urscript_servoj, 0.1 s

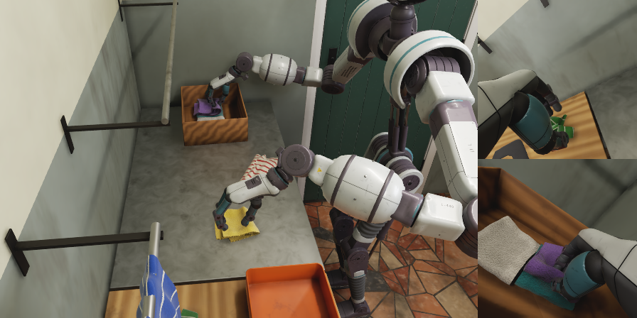R joints 7 39 17 93 48 -60 -13, 601 -610 870, 11 0 -99, 99 0 11, 10, tips 22 51 152, 30 81 154, 6 84 153. L joints 15 73 -12 124 34 -63 54, 604 445 1088, 24 5 -97, -95 -17 -25, 42, tips 21 -27 153, 30 -89 155, 6 -90 154. Torso joints 566. Base. Camera 663 1251 1913, -7 -79 -60, -100 10 -1
servoj([0.1223, 0.6861, 0.2931, 1.6170, 0.8313, -1.0452, -0.2226]) # right
rq_move(233) # right
set_thumb([0.022, 0.051, 0.152]) # right
set_index([0.030, 0.081, 0.154]) # right
set_middle([0.006, 0.084, 0.153]) # right
servoj([0.2633, 1.2715, -0.2043, 2.1682, 0.5926, -1.0920, 0.9499]) # left
rq_move(164) # left
set_thumb([0.021, -0.027, 0.153]) # left
set_index([0.030, -0.089, 0.155]) # left
set_middle([0.006, -0.090, 0.154]) # left
set_torso([0.566])
set_base([0.000, 0.000, 0.0000])

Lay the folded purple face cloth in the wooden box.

servoj([0.1139, 0.6837, 0.3000, 1.6246, 0.8329, -1.0383, -0.2246]) # right
rq_move(167) # right
set_thumb([0.021, 0.025, 0.153]) # right
set_index([0.030, 0.089, 0.154]) # right
set_middle([0.006, 0.088, 0.154]) # right
set_middle([0.006, -0.089, 0.154]) # left
set_base([0.000, 0.000, 0.0001])
